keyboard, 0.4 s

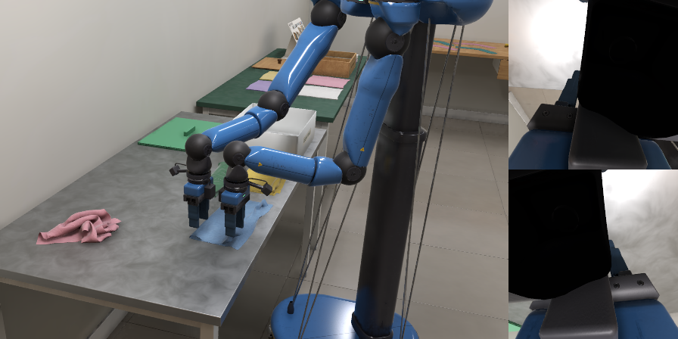R -132 753 1424, 0 100 0, -38 0 -93, 48. L -26 754 1381, 0 100 0, 38 0 93, 48. Base. Camera 1612, 2 38 92, 100 -4 0

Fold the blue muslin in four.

R> f4 L> f4
